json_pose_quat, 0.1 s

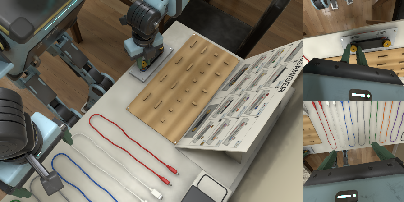R 425 -345 271, 0 1 -100, 0 -100 -1, 110. L 362 92 42, -1 0 -100, 47 88 -1, 19. Base. Camera 660 -363 813, -23 40 -89, 84 53 2
{"right": {"position": [0.425, -0.345, 0.271], "rotation": [0.004, -1.000, -0.001, 0.000], "gripper": 0.110}, "left": {"position": [0.362, 0.092, 0.042], "rotation": [0.003, -0.241, -0.971, 0.002], "gripper": 0.019}, "base": [0.000, 0.000, 0.000]}

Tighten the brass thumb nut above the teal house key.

{"right": {"position": [0.425, -0.345, 0.272]}, "left": {"position": [0.362, 0.092, 0.041], "rotation": [0.001, -0.469, -0.883, 0.005], "gripper": 0.010}}
